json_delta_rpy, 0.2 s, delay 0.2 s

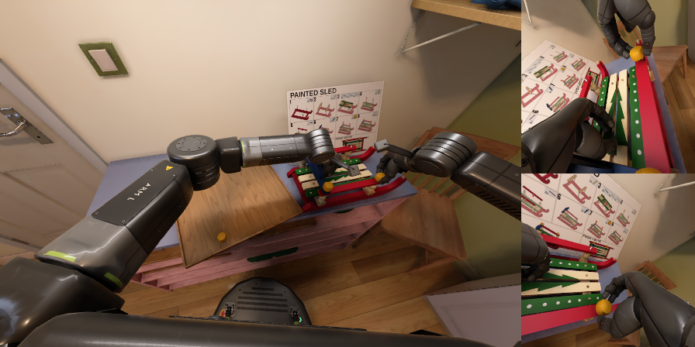R 458 -374 135, -1 0 -100, 94 -35 0, 29, tips 15 24 124, 24 68 125, 6 68 125, -10 42 56, -22 41 51. L 498 -213 79, 0 0 -100, -71 70 0, 15, tips 15 -33 124, 23 -63 125, 6 -63 126, -10 -40 66, -21 -39 60. Base. Head 3 49. Camera 86 3 580, 63 4 -77, 5 -100 0

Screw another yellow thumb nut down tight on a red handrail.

{"right": {"position": {"x": 0.3, "y": -0.2, "z": 0.0}, "rotation": {"roll": 0.3, "pitch": 0.0, "yaw": 17.7}, "grip": 0.34, "ring": {"ring_x": 0.1, "ring_y": -0.6, "ring_z": 5.3}, "little": {"little_x": -0.4, "little_y": -1.1, "little_z": 3.0}}, "left": {"grip": 0.29}}
